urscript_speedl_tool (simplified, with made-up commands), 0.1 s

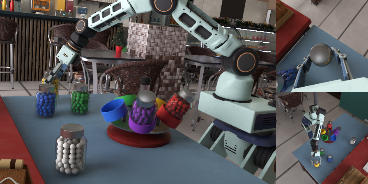R -339 298 1261, -49 87 6, 13 0 99, 74. Base. Camera 383, 3 23 97, 99 -11 0

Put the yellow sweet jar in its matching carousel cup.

speedl(in_tool([0.018, -0.065, -0.223, -0.03, -0.21, 0.58]), a=5)
rq_move(136)
set_base([0.000, 0.000, 0.00])
